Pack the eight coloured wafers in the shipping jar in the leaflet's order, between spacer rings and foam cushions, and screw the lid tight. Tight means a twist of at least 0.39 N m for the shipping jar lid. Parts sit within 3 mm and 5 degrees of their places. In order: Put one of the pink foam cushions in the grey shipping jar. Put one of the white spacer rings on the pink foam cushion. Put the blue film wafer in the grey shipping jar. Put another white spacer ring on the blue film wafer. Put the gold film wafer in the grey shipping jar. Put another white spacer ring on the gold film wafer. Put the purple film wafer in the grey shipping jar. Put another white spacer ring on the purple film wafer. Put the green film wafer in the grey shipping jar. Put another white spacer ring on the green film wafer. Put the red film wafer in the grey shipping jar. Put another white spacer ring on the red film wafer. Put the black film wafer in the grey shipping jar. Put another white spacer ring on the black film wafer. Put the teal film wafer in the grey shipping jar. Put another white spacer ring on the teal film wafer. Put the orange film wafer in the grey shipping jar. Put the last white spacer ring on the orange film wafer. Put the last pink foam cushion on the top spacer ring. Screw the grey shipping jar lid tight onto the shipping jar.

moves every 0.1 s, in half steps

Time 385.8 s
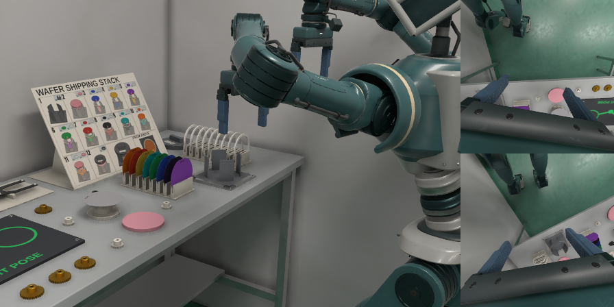C517 R551555595500600500427500432110e612513637 L506576533500600500427500431110e513535460

hold
R500496500 L500496500
R500482500e500482500 L500482500e500482500
R500466500e500464500 L500466500e500466500
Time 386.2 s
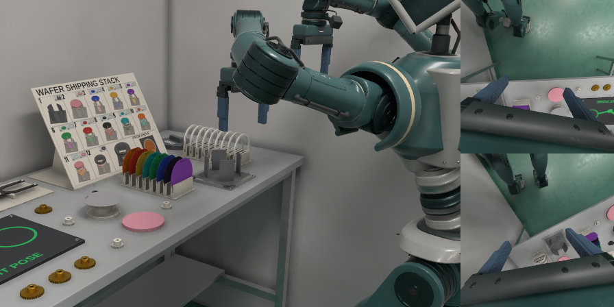C517 R551552595500600500427500432110e612511637 L506573533500600500427500431110e513534460

R500452500e500454500 L500454500e500454500
R500446500e500454498 L500446500e502448500
R500450500e500454498 L500448500e502450500
R500456500e500456500 L500454500e500456500
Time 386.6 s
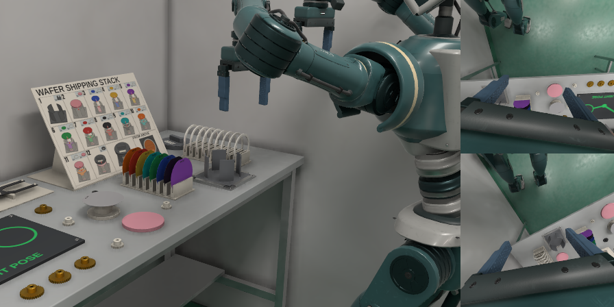C517 R551542595500600500427500432110e612501636 L506563533500600500427500431110e513523460

R500458500e500456500 L500458500e500458500
R500458500e500458500 L500460500e500458500
R500462500e500458502 L500464500e500460500
R500476500e500466504 L500476500e496472498
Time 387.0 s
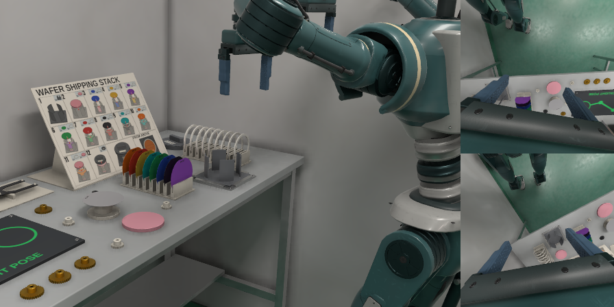C517 R551533595500600500427500432110e612492637 L506554533500600500427500431110e513514460

hold
hold
hold
hold
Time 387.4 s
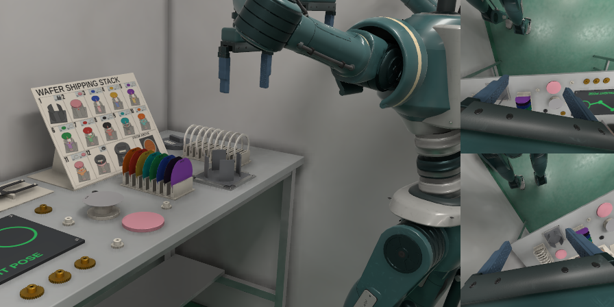C517 R551533595500600500427500432110e612490637 L506553533500600500427500431110e512513460

hold
hold
B502503500
B505508499
B509513498
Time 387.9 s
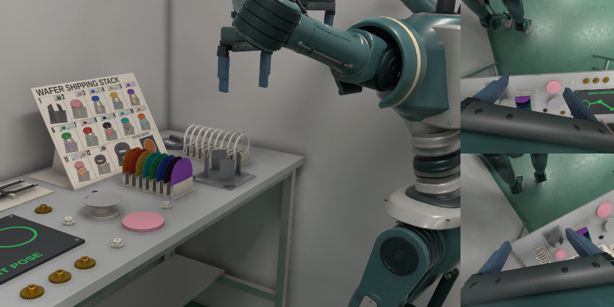C517 R550532595500600500427500432110e611490637 L505553533499600500427500431110e511513459

B512518497
B515522497
B517526496
B519529495
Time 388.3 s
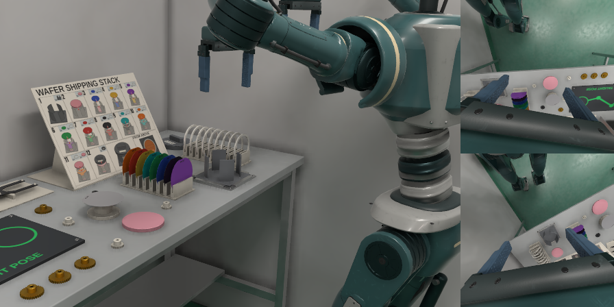C517 R539532594500600500426500432110e601490635 L494553533500600500427500432110e499513459

B521532495
B523535495
B525537495
B525538494
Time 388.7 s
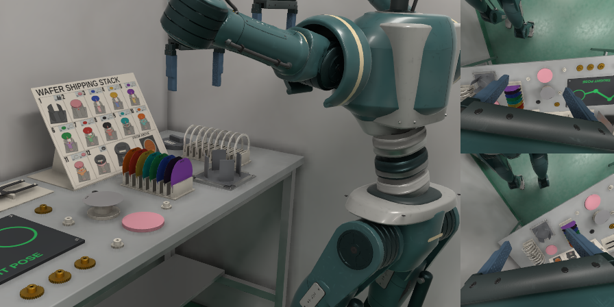C517 R523532592500600500425500433110e585490632 L477553531500600500425500433110e481513458

B525538494
B525537494
B524536495
B523534495
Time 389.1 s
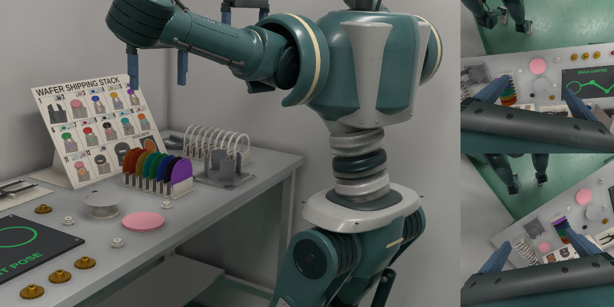C517 R505533591500600500424500435110e568490630 L457553531500600500424500435110e461513457

B522533495
B520530496
B518527496
B515522496
